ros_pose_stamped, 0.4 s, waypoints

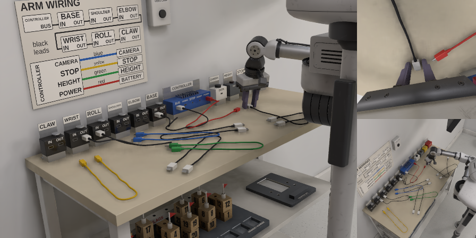R 694 -259 14, 23 -8 -97, 32 95 0, 29. Base. Camera -255 920 460, 72 -63 -31, -67 -74 -6
pose: {position: {x: 0.6940, y: -0.2595, z: 0.0141}, orientation: {x: 0.158, y: 0.980, z: -0.021, w: 0.121}}
gripper: {position: 0.0289}
base: {forward: 0.0000, left: 0.0000, turn_left: 0.000}

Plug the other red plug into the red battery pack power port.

pose: {position: {x: 0.6941, y: -0.2595, z: 0.0133}, orientation: {x: 0.158, y: 0.980, z: -0.022, w: 0.120}}
gripper: {position: 0.0024}
base: {forward: -0.0001, left: 0.0000, turn_left: 0.000}
